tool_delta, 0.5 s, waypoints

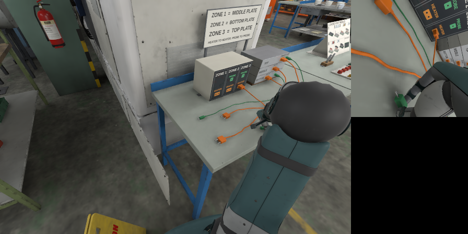R 444 560 549, 42 91 -3, 4 2 100, 3, tips 15 33 124, 16 57 125, 7 45 66. Base. Head -15 42. Camera 575, 0 67 74, 100 0 0

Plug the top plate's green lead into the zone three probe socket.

R485546508513547557497t501508498i501495499m500500500 B500500500 E501499
